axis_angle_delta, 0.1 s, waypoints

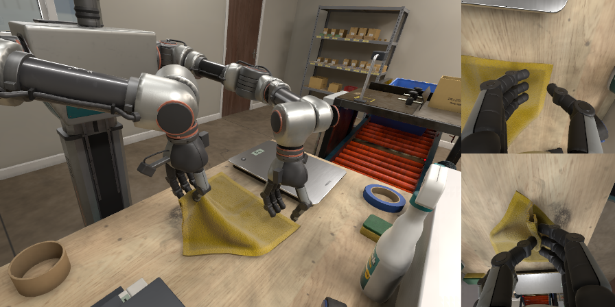R 584 -42 116, 0 17 -98, -100 0 0, 4, tips 0 -11 145, 23 8 147, 0 11 147, -23 7 147. L 732 137 51, 16 0 -99, 99 -4 16, 30, tips 0 24 145, 23 -23 147, 0 -24 147, -23 -23 147. Camera 912 -320 445, -56 68 -46, 74 67 8

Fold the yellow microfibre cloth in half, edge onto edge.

right position: 0.0 0.0 0.0; gripper: 0.0; thumb: 0.0 0.2 -0.1; index: 0.0 0.0 -0.1; middle: 0.0 -0.4 -0.1; ring: 0.0 -0.1 -0.1
left position: -9.1 -0.2 1.2; rotation: 0.01 1.00 0.01 7.5; gripper: 3.0; thumb: 0.0 0.0 0.0; index: 0.0 0.1 0.0; middle: 0.0 0.0 0.0; ring: 0.0 0.0 0.0
